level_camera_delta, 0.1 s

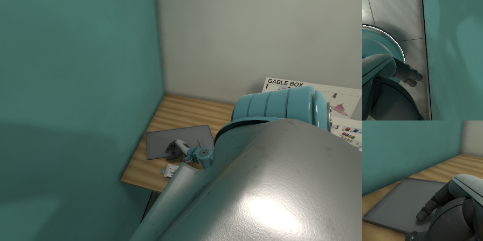R -62 672 384, -69 72 -5, -16 -9 98, 11, tips 15 28 125, 15 65 125, 6 44 75. L -285 717 -185, -38 24 89, -12 -97 21, 96, tips 15 12 123, 21 -106 124, 4 -106 125. Base. Head -58 48. Camera 695, 0 74 67, 100 0 0

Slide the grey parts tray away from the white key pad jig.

R498508499500500500499t500500500i500501500m500500500 L500500500 E501500
